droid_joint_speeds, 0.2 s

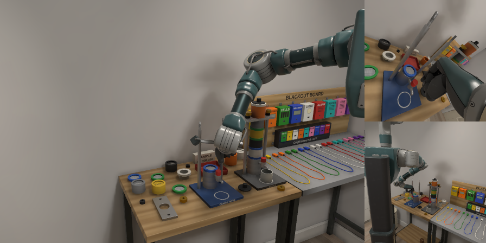R joints 78 11 -126 94 -127 106 -18, 480 -103 149, 14 -29 -95, 39 -86 32, 0, tips 21 44 80, 18 47 124, 6 44 74, -10 40 66, -22 39 60. Torso joints 856. Base. Camera 93 777 595, 51 -81 -29, -85 -53 -1

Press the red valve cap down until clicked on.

[-0.04, 0.02, -0.05, -0.14, -0.05, -0.13, -0.10, 1.00, 0.000, 0.000, 0.000, 0.000, 0.000, 0.000, 0.000, 0.000, 0.000, 0.000, 0.000, 0.000, 0.000, 0.000, 0.000, 0.000, 0.000, 0.000, 0.00]
